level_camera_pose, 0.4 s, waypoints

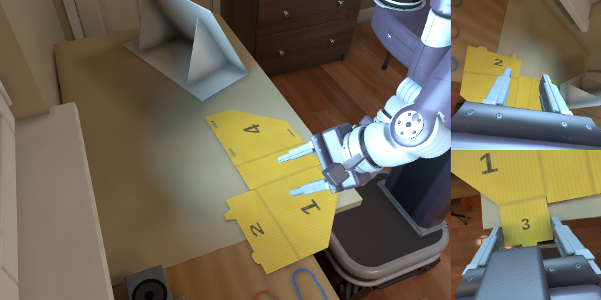R 299 711 613, -52 82 -23, -41 0 91, 86. L 118 518 430, -63 72 27, -34 -57 75, 50. Base. Camera 729, 0 73 68, 100 0 0
R575678403448582477459500591086 L529630358437572527466443575050 B500500500

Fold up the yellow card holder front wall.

R575678403448583477459500591094
